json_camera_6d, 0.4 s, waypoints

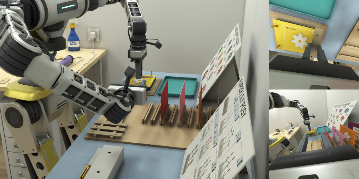R 1 -21 1153, 23 -36 90, 97 7 -22, 44. L 19 -64 1573, 2 93 36, -23 35 -91, 21. Base. Camera 585, -1 -93 -36
{"right": {"position": [0.001, -0.021, 1.153], "rotation": [-0.016, -0.931, -0.364, 0.972, 0.071, -0.224], "gripper": 0.044}, "left": {"position": [0.019, -0.064, 1.573], "rotation": [0.973, 0.066, -0.219, -0.228, 0.351, -0.908], "gripper": 0.021}, "base": [0.000, 0.000, 0.000]}

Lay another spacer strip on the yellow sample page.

{"right": {"position": [0.001, -0.021, 1.153], "rotation": [-0.015, -0.931, -0.364, 0.972, 0.071, -0.224], "gripper": 0.044}, "left": {"position": [0.035, -0.099, 1.664], "rotation": [0.973, 0.067, -0.219, -0.228, 0.358, -0.906], "gripper": 0.000}, "base": [0.000, 0.000, 0.000]}
